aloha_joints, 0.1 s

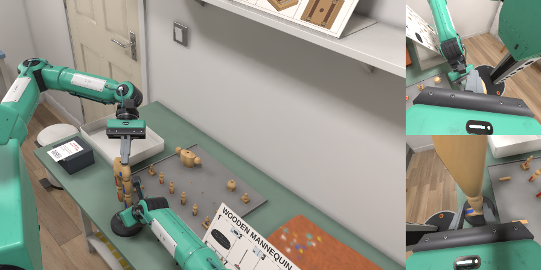R joints 85 12 -107 107 -84 29 -22, 386 191 866, -24 70 -68, 95 33 0, 42. L joints 98 74 -92 123 -34 68 -70, 398 200 1075, -29 -77 -56, -94 35 0, 0. Torso joints 591. Base. Camera 247 -639 1795, 34 73 -60, 92 -39 5
[1.711, 1.288, -1.604, 2.153, -0.600, 1.192, -1.216, 0.00, 1.476, 0.201, -1.859, 1.874, -1.469, 0.506, -0.387, 0.38, 0.591, 0.000, 0.000, 0.000]

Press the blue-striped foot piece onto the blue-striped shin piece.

[1.708, 1.286, -1.609, 2.158, -0.614, 1.191, -1.211, 0.00, 1.477, 0.207, -1.855, 1.879, -1.471, 0.499, -0.391, 0.29, 0.591, 0.000, 0.000, 0.000]
